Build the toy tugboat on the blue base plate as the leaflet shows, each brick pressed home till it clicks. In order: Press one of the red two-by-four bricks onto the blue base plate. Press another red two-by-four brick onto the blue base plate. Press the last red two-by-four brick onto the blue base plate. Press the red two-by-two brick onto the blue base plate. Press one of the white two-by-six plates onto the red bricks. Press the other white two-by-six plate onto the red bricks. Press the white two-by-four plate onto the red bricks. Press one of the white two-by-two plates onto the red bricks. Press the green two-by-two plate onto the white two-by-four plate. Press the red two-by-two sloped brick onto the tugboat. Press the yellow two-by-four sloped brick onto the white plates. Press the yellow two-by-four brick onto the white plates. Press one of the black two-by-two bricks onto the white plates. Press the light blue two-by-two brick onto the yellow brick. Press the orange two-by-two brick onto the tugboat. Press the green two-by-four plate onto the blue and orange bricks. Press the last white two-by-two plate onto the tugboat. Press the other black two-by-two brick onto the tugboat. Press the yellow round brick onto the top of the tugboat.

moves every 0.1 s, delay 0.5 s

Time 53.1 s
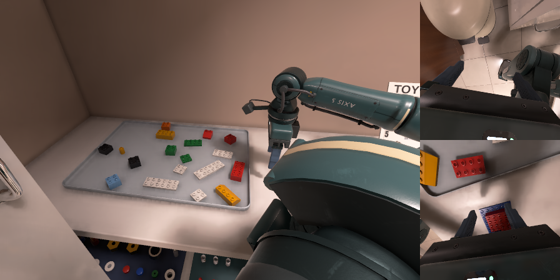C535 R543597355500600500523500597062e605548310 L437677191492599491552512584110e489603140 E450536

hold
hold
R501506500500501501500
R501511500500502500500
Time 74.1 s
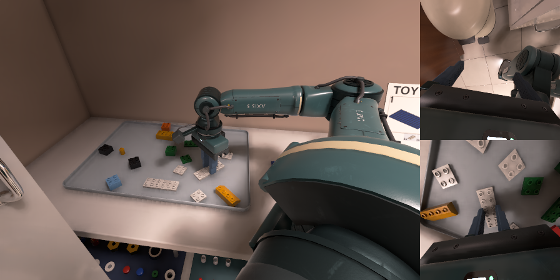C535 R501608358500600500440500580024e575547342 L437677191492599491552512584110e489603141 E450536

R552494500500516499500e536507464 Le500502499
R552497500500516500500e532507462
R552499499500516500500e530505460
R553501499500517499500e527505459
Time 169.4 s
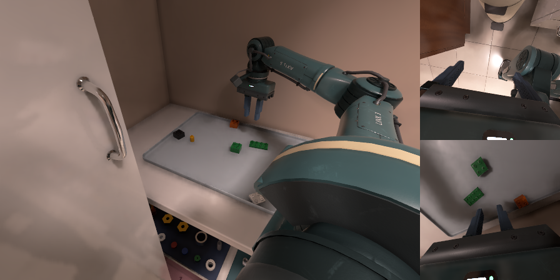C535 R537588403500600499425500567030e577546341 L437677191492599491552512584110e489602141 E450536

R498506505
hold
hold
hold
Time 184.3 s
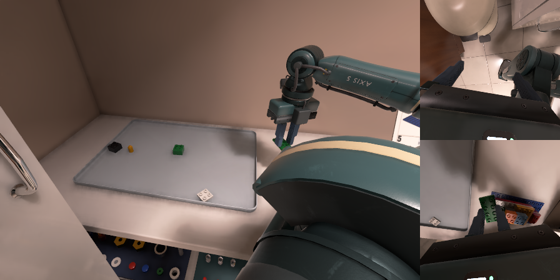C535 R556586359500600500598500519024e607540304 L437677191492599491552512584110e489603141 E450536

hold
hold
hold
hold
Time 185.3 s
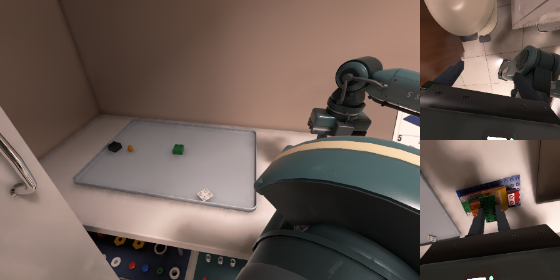C535 R577589349500600500598500479024e613539283 L437677191492599491552512584110e489602141 E450536

R500500500
R502501500
R502503500
R500506500
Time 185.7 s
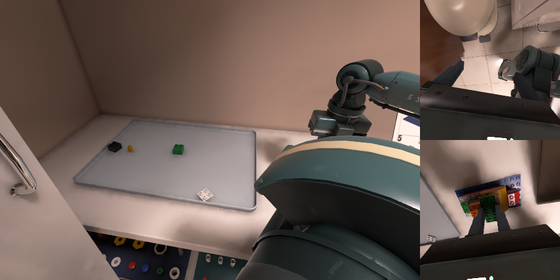C535 R577590348499600500598501479024e613539282 L437677191492599491552512584110e489602141 E450536

R500509500
R501511500
R501511500
R501514500
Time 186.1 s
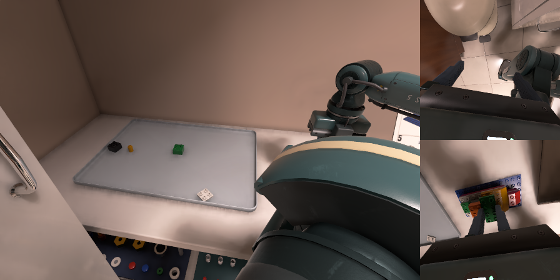C535 R577591348499600500598501479024e613539282 L437677191492599491552512584110e489602141 E450536

hold
R501515500
hold
hold
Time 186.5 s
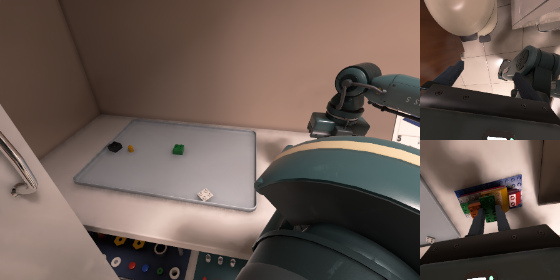C535 R577592349499600501598501479024e613539282 L437677192492599491552512584110e490603141 E450536

R501507500
R501501500499500500510
R500500500499500500506
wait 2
R500498500
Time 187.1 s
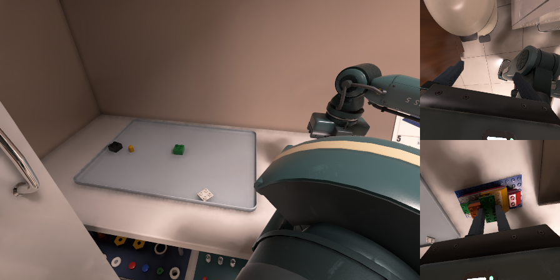C535 R577592349499600501598501479024e613539283 L437677192492599491552512584110e490603141 E450536

R500491500e500502501
R497484500
R482486497500503500500
R465491494500507500500
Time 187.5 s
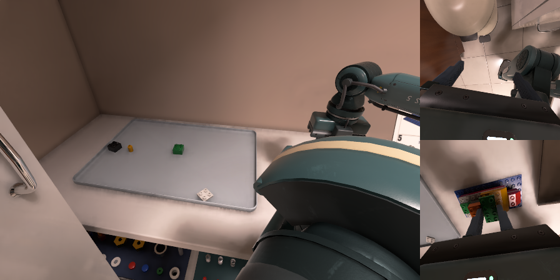C535 R577591348499600500598501479031e613538282 L437677191492599491552512584110e489602141 E450536

R455495492500510500500
R452497492500512500500e495498528
R451499492500512500500e492499534
R451500492500512500500e489499538
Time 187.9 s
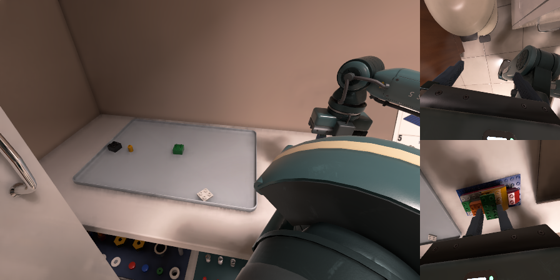C535 R576588348499600500598501479030e613538282 L437677191492599491552512584110e489602141 E450536

R451500491500512500500e486500541
R451501491500512500500e482503545
R451502491500513500500
R451503492500513500500
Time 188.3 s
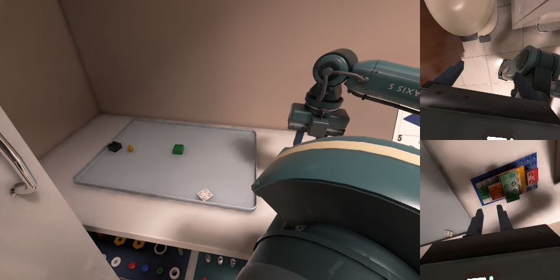C535 R559585345499600500594501466030e611537291 L437677191492599491552512584110e489602141 E450536

R452506492500512500500
R453510492500512500500
R454516492500513501500
R457521493500513501500
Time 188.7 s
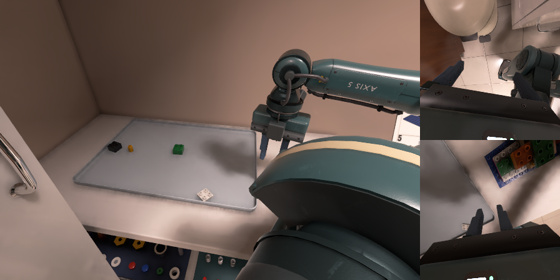C535 R537585341500600500587500450030e605537309 L437677191492599491552512584110e489602141 E450536

R467525494500511500500
R476525496500509500500
R488516498
R496506499
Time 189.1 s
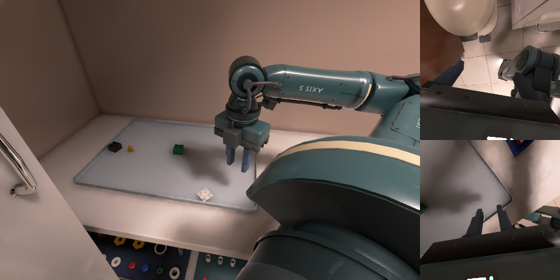C535 R516588337500600500576500435030e590542330 L437677191492599491552512584110e489603141 E450536

hold
hold
R500509501
R500517501
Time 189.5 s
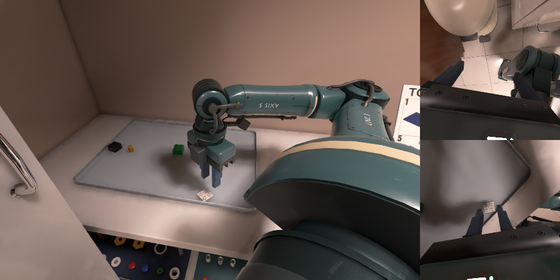C535 R501598335500600500564500423030e576549342 L437677191492599491552512584110e489603141 E450536

R500519500
R500516500
R500511500
R500505500
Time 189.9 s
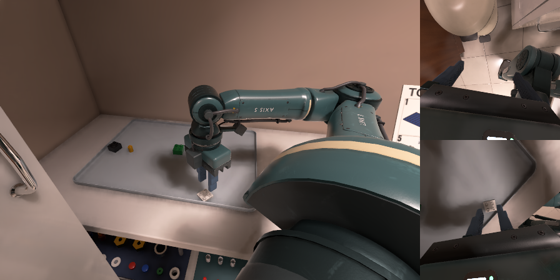C535 R500599335500600500564500423030e575550342 L437677191492599491552512584110e489603141 E450536

R500502500
hold
hold
R500499500500500500483
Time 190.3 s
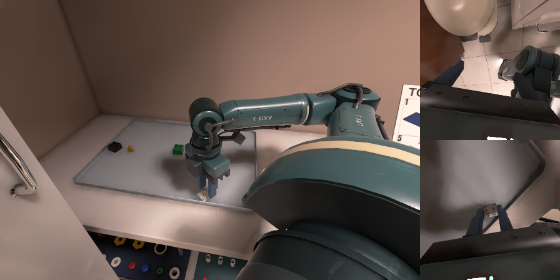C535 R500606335500600500564500423030e575551342 L437677191492599491552512584110e489603141 E450536

hold
R500500500
hold
hold
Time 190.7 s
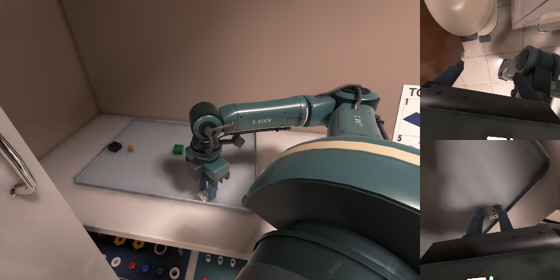C535 R500608335500600500564500423030e575551342 L437677191492599491552512584110e489603141 E450536

hold
R500493500
R501483500
R507470502500496500500
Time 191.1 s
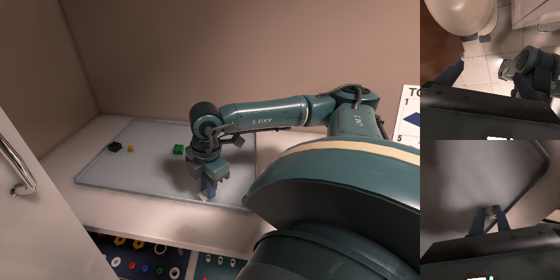C535 R500608335500600500564500423024e575551342 L437677191492599491552512584110e489603141 E450536

R515461503500492500500
R526461505500490500500
R537468507499489500500
R545477509499488500500e541483463
R549484509500488500500e541484455
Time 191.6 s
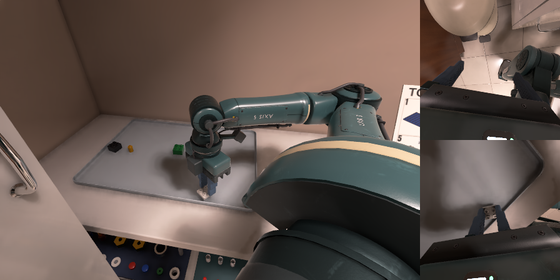C535 R501603335500600500564500423024e575550342 L437677191492599491552512584110e489603141 E450536

R551491509500488500500e538485450
R552496510500488499500e532488450
R552499511500488499500e527493451
R552500510500488500500
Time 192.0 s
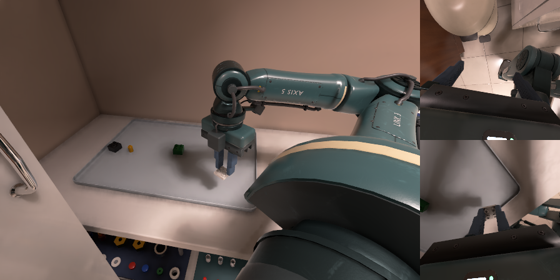C535 R514587338499600500575500434024e586543334 L437677191492599491552512584110e489603141 E450536

R552500510500488500500
R552501510500487499500
R551503511500487499500e508503469
R550504510500488500500e506506473
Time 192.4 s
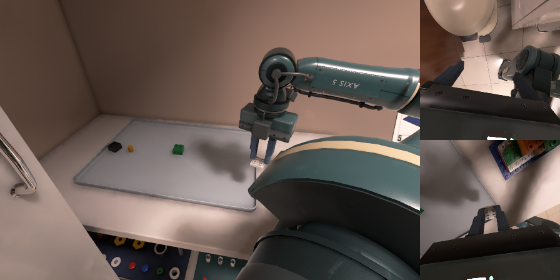C535 R533584341499600500585500447024e603537314 L437677191492599491552512584110e489603141 E450536

R545506509500489500500
R538508507500491500500
R522506504500495499500
R507502502
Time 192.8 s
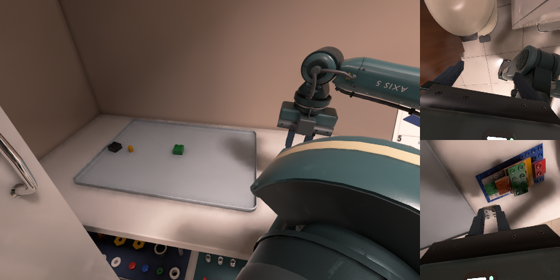C535 R559584346500600500594500465024e610536294 L437677191492599491552512584110e489603141 E450536

hold
hold
hold
hold
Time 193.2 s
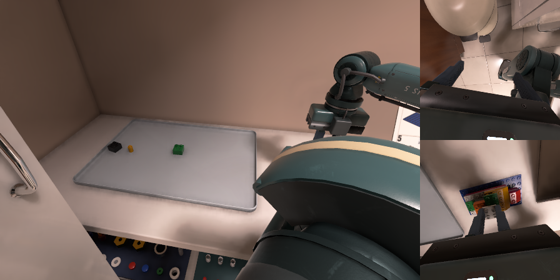C535 R577587350499600499598501478024e612538285 L437677191492599491552512584110e489603141 E450536

R499500500
hold
R499500500
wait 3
R501502499501499501500
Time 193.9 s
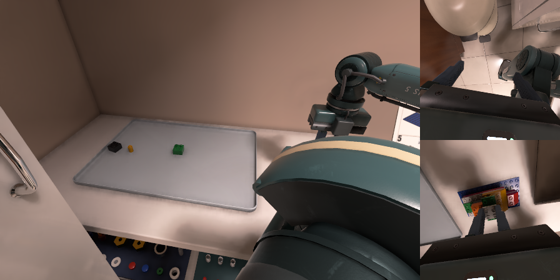C535 R577587350500600500598500479024e612537284 L437677191492599491552512584110e489603141 E450536

R501503499
R501504499
R500504500
R499502501
hold
R500502501
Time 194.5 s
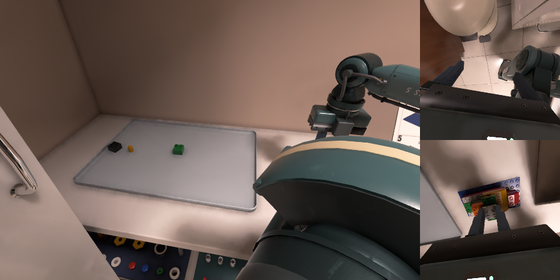C535 R577588350500600500598500480024e612538284 L437677191492599491552512584110e489603141 E450536

R501503501
R501505501
R501508501
R501511501
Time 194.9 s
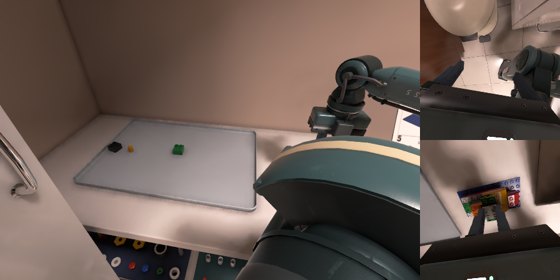C535 R577589350500600501598500480024e612538284 L437677191492599491552512584110e489603141 E450536

R501514501
R501516500
R501517500
R502518500
Re501506499
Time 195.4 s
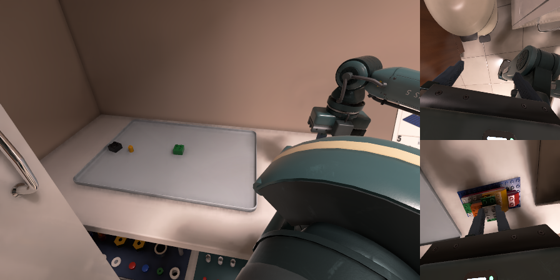C535 R577589350499600501598501480024e613538284 L437677192492599491552512584110e490603141 E450536

hold
hold
hold
R502519500
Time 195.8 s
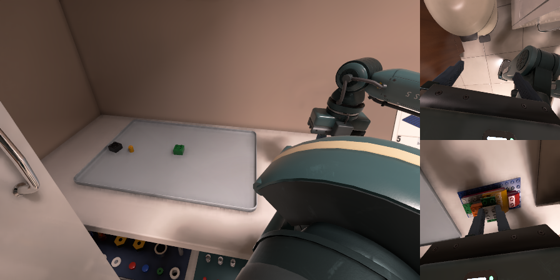C535 R577589351499600502598501480024e613538284 L437678192492599491552512584110e490603142 E450536

R502520500
R502521500
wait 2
R501516500
R501510500
R500505500
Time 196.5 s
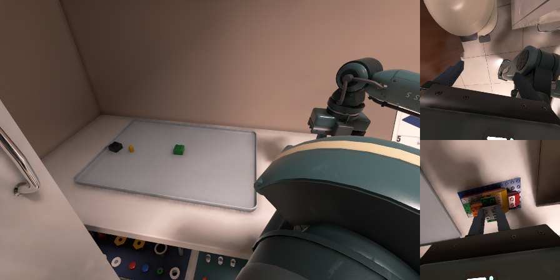C535 R578589351499600502598501480024e613539284 L437677192492599492552511584110e490603142 E450536

R500500500
R500499500
hold
R499500500
hold
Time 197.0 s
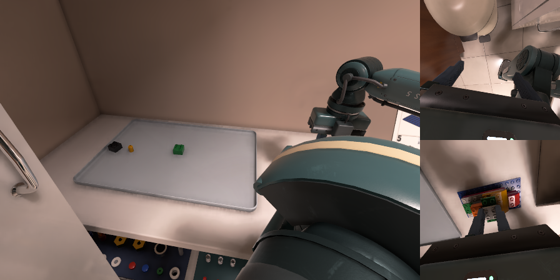C535 R577589350499600501598501480024e613538283 L437677192492599491552512584110e490603141 E450536

hold
R501500501
R501500502500501501500
R501501502
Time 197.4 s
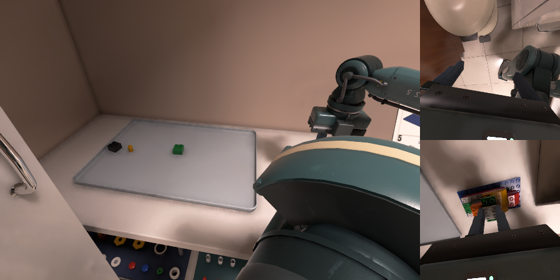C535 R577589350499600501598501480024e613538283 L437677191492599491552512584110e489602141 E450536

R500502501
R499502500
R499501498
hold
R501501499
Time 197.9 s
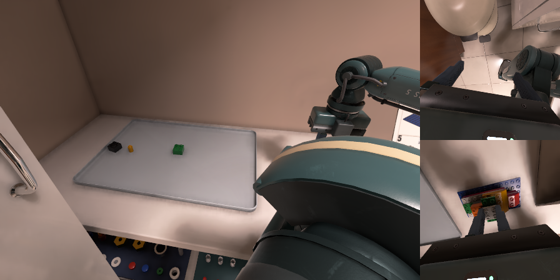C535 R577589350499600501598501480024e612538284 L437677191492599491552512584110e489602141 E450536

R501501501
R501502502
R500504501
R500507500
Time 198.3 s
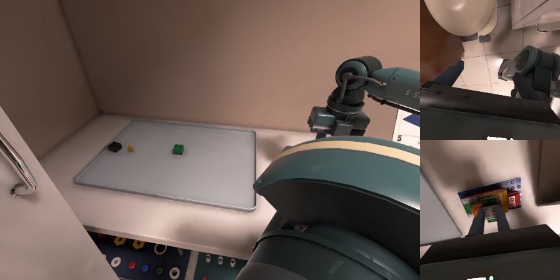C535 R577589351499600501598501479024e612538284 L437677191492599491552512584110e489603141 E450536

R500509500e501506499
R500511500
R501512500
R501515500
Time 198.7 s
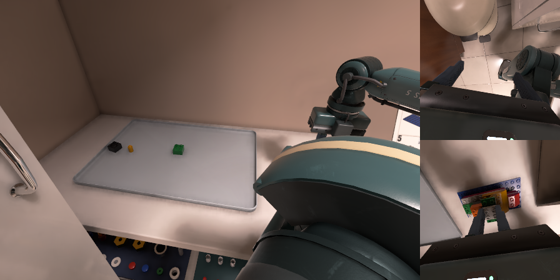C535 R577589351498600500598502479024e612538284 L437677191492599491552512584110e489603141 E450536

hold
hold
R500508500
R499502500499500501510
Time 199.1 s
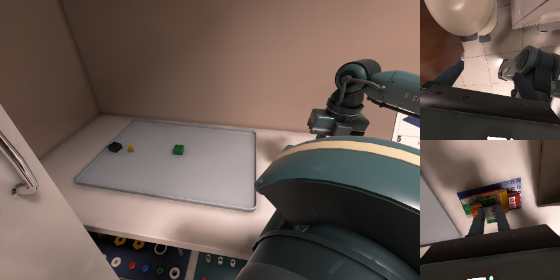C535 R577590351499600501598501479024e613539284 L437677192492599491552512584110e490603141 E450536

R499500500500500500506
hold
hold
R500499500
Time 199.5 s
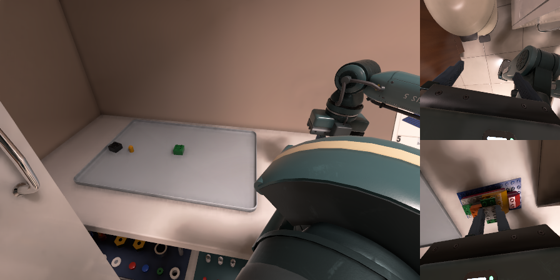C535 R577590351499600501598501479024e613539284 L437678192492599491552512584110e490603141 E450536

R500492500
R497484501
R481485508500501500500
R463490515500503500500e494499535
